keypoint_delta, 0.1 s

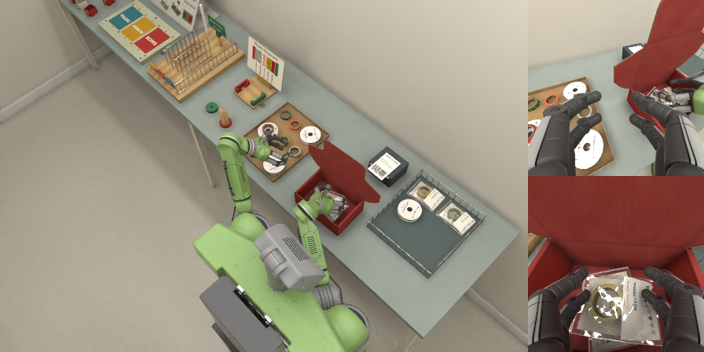R 122 1723 934, 45 67 59, 79 0 -61, 77, tips 18 -46 146, 18 47 146, -18 46 147, -18 -46 147. L -58 1583 1073, 79 57 23, 29 -1 -96, 42, tips 18 29 147, 18 -29 146, -18 -29 146, -18 29 146. Base. Camera 1789, -8 85 52, 100 9 0

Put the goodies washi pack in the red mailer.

R500501500504499498497499503t500500500i500500500m500497500r500503499 L500500500500500500500500500t500500500i500500500m500500500r500500500 B500500500
